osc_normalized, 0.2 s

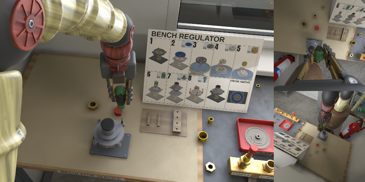R 482 -98 254, 6 0 -100, 13 -99 1, 30. Camera -37 -179 950, 61 4 -79, 7 -100 1

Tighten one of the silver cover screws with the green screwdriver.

[0.000, -0.002, 0.006, 0.004, 0.000, -0.005, 0.68]
